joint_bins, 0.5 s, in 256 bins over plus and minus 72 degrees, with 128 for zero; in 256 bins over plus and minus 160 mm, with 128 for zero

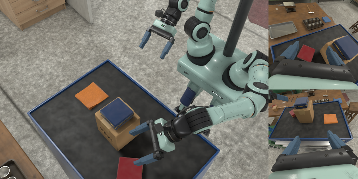R joints 24 -36 29 138 22 15 151, 324 -157 188, 81 13 -58, 16 -99 0, 94. L joints 16 54 69 44 125 -55 -19, 671 105 177, 65 -48 -59, -58 -81 2, 94. Torso joints 326. Camera 917 350 956, -41 -43 -80, -72 69 0

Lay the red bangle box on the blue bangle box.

128 128 128 128 128 128 128 255 134 148 141 118 135 126 89 255 128
